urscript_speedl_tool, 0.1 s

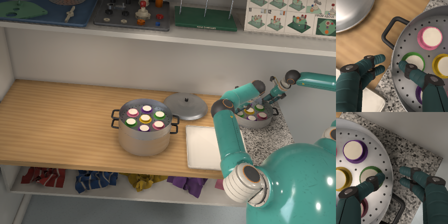R 637 1040 1505, -20 91 36, 86 -1 51, 26, tips 0 -21 145, 12 22 146, -12 22 146. L 437 1041 1387, -21 91 37, 87 0 49, 24, tips 0 21 146, 12 -20 146, -12 -20 147. Base. Camera 1097, 6 61 79, 100 -10 0

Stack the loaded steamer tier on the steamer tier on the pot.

speedl(in_tool([0.000, 0.000, 0.000, 0.00, 0.00, 0.00]), a=5) # right
rq_move(208) # right
set_thumb([0.000, 0.010, 0.003]) # right
set_index([0.000, -0.014, 0.014]) # right
set_middle([0.000, -0.014, 0.014]) # right
speedl(in_tool([0.000, 0.000, 0.000, 0.00, 0.00, 0.00]), a=5) # left
rq_move(220) # left
set_thumb([0.000, -0.049, -0.011]) # left
set_index([0.000, 0.045, 0.000]) # left
set_middle([0.000, 0.048, -0.011]) # left
set_base([0.000, 0.000, 0.00])
